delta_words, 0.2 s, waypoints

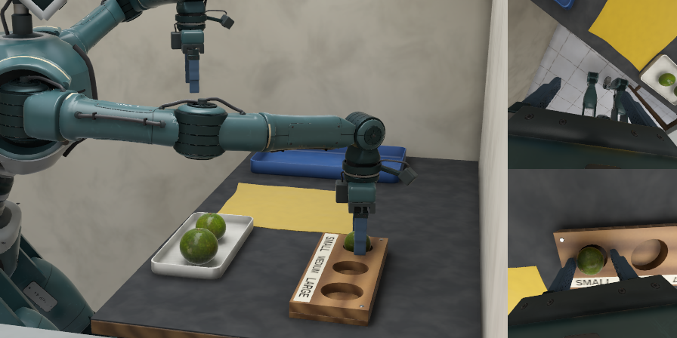R 195 565 1456, 0 100 1, -7 1 -100, 64. L -138 350 1880, 0 100 0, 15 0 -99, 110. Base. Camera 606, 0 28 96, 100 0 0

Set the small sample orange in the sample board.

R right 0 open 1 B500500500
